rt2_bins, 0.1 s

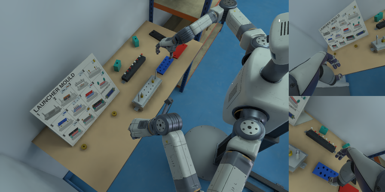R 524 -232 143, -1 0 -100, 98 -19 -1, 70, tips 15 4 124, 24 89 125, 6 89 126, -10 40 66, -21 39 59. L 449 319 243, -1 0 -100, -100 -9 1, 23, tips 14 -28 125, 24 -65 125, 6 -66 126, -10 -40 66, -22 -39 60. Base. Camera 324 591 1045, 19 -48 -86, -93 -37 0

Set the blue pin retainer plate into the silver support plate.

0 127 122 112 128 128 128 70 128 128 128 128 128 128 128 128 128 128 128 128 128 128 128 128 128 128 128 128 128 194 128 128 128 128 128 128 128 128 128 128 128 128 128 128 128 128 128 128
